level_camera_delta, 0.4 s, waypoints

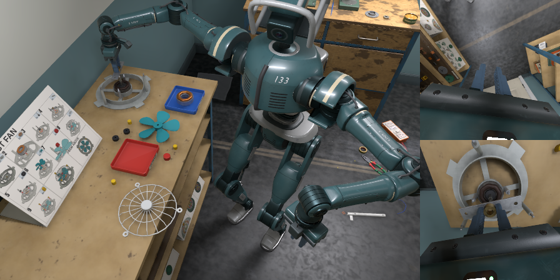R -437 924 1257, 0 100 0, -6 0 -100, 25. L 237 916 426, 0 100 0, 59 0 -81, 20. Base. Camera 1065, -1 75 66, 100 2 0

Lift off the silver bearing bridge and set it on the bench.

R490492361500532499475 L500500500 B500500500
